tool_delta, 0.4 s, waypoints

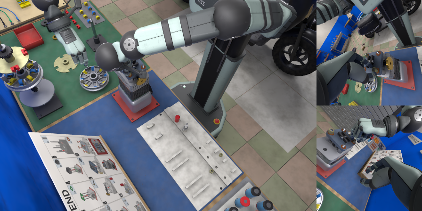R -227 586 489, 1 100 0, 60 0 -80, 11, tips 13 23 104, 13 56 106, 5 37 63, -8 34 56. L -77 613 468, 0 100 0, -16 0 -99, 7, tips 11 -27 103, 13 -55 105, 6 -38 53, -8 -36 47. Base. Camera 880, 3 88 48, 100 -4 0

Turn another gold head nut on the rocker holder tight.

R501501500500500500499t500500500i500501500m500500500r500500500 L502500500500500400502t501502501i500499501m500501504r500501504 B500500500
